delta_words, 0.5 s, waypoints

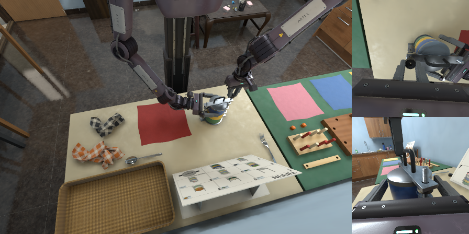R 216 723 496, 100 0 -9, -9 0 -100, 110. L 286 653 516, 0 100 0, -98 0 -21, 23. Base. Camera 844, 1 86 51, 100 -1 0

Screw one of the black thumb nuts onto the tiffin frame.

R left 1 tipaway 0 close 18 L right 0 close 23 B500500500
